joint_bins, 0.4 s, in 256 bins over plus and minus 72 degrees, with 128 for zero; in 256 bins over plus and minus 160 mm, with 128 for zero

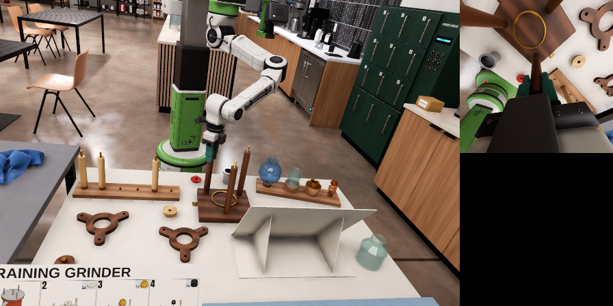R joints -25 82 109 85 -83 -70 -104, 792 -165 209, 0 0 -100, 65 -76 0, 25. Torso joints 532. Base. Camera 1796 -603 818, -79 41 -47, 39 91 15

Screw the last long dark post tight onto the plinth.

129 130 131 128 125 131 210 0 127 128 128 128
